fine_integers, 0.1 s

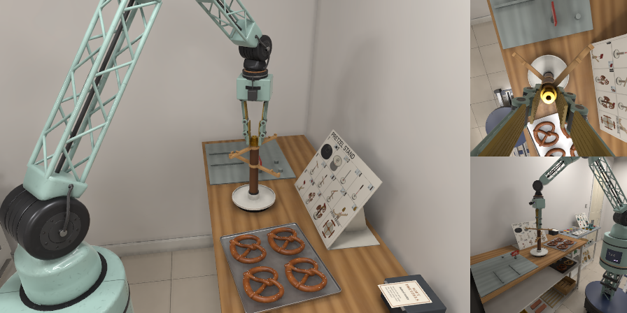R 553 -567 294, 0 0 -100, -34 -94 0, 31. Base. Camera -647 -336 862, 88 -11 -47, -14 -99 -2
55253,-56679,29370,30923,-5491,34,3086,0,0,0

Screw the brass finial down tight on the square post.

55252,-56678,29370,30045,-9138,33,4216,15,1,1
